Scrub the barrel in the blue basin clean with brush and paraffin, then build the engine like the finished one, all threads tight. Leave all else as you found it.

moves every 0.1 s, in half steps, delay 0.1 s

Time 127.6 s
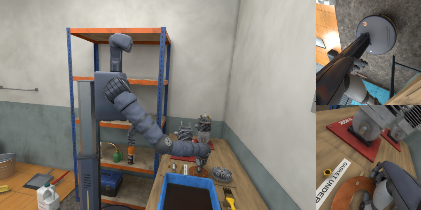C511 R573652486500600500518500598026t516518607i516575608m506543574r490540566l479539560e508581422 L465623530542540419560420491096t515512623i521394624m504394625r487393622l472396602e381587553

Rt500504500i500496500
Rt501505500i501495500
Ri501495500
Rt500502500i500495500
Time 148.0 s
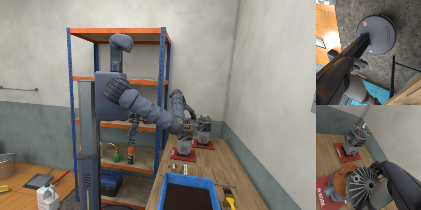C511 R554579526500600501590500544096t516482621i522611621m504611624r488608622l472603603e523563438 L465624530542540419560420492096t515512623i521394624m504394625r487393622l472396602e381587553

R508506550e498492540
R505514524t495532504i497468506m503476502r502488503e495504516
R502510508502500498500e496506502
Re498502498
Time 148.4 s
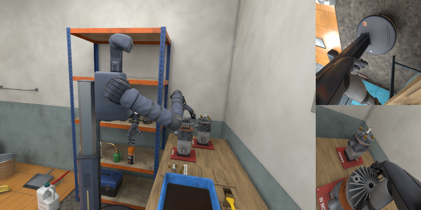C511 R556581535501600501590499544096t516482621i521611621m504611624r488608622l472603603e522561448 L465624530542540419560420492096t515512623i521394624m504394625r487393622l472396602e381587553

hold
hold
R498498500
R500500500
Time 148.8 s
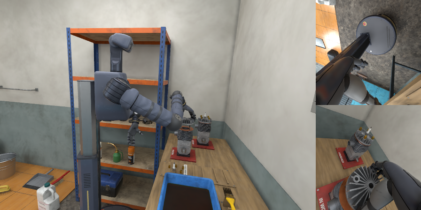C511 R556581535501600502590498544096t516482621i521611621m505611624r488607622l472603603e522561448 L465624530542540419560420491096t515512623i521394624m504394625r487393622l472396602e381587553

R500504500500498500500
R498506500
R498506498
R500506500
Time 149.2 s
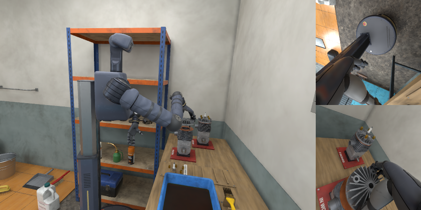C511 R556583535501600502589498545096t516482621i521611621m505611624r488607622l472603603e522562447 L465624530542540419560420491096t515512623i521394624m504394625r487393622l472396602e381587553

R500506500
hold
hold
hold
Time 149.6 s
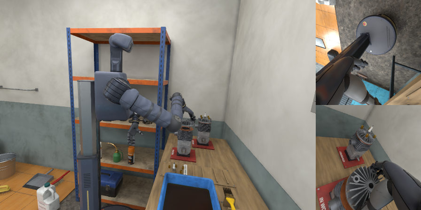C511 R556584535501600502589498545096t517482621i521611621m505611624r488607622l472603603e521563447 L465624530542540419560420492096t515512623i521394624m504394625r487393622l472396602e381587553

hold
hold
hold
R500496498
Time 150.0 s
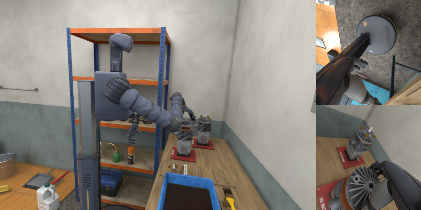C511 R556584535501600502589498545096t517482621i521611621m505611624r488607622l472603603e521563447 L465624530542540419560420492096t515512623i521394624m504394625r487393622l472396602e381587553

hold
hold
R500512500
R500526500500500498500
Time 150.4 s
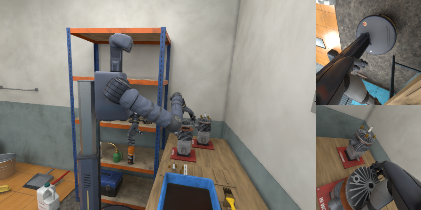C511 R556585535501600502589498545096t517482621i521610621m505611624r488607622l472603603e521563447 L465624530542540419560420492096t515512623i521394624m504394625r487393622l472396602e381587553

R500532500
R500530500
R500522500
R500514500
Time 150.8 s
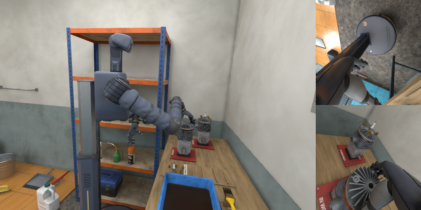C511 R556591535502600502589497545096t517482621i521610621m505610624r488607622l472603603e520566446 L465624530542540419560420491096t515512623i521394624m504394625r487393622l472396602e381587553

R500506500i498468506m501476502r503489502
hold
hold
R500498500
